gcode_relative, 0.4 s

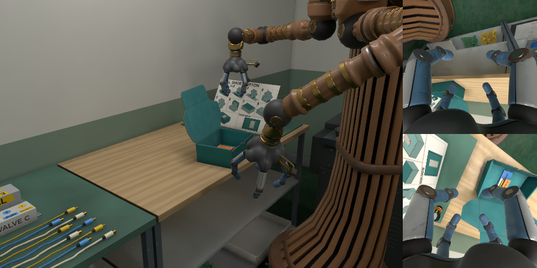R 497 -230 280, 0 1 -100, 78 63 1, 81, tips 0 -51 179, 50 0 179, 0 50 179, -50 0 179. L 422 467 129, 13 -37 -92, 11 93 -36, 109, tips 0 64 179, 64 0 179, 0 -64 179, -65 0 179. Base. Camera 516 1480 642, 9 -94 -33, -100 -9 -1

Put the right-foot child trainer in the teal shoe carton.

T1 G91 G1 X17.9 Y-71.6 Z4.7 A0.1 B-0.2 C-7.2 S85.2
T1 M100 (thumb) 0.0 -1.8 0.0
T1 M100 (index) 2.7 0.0 0.1
T1 M100 (middle) 0.0 1.6 0.1
T2 G91 G1 X-0.3 Y-0.3 Z0.3 A0.0 B0.0 C0.0 S109.5
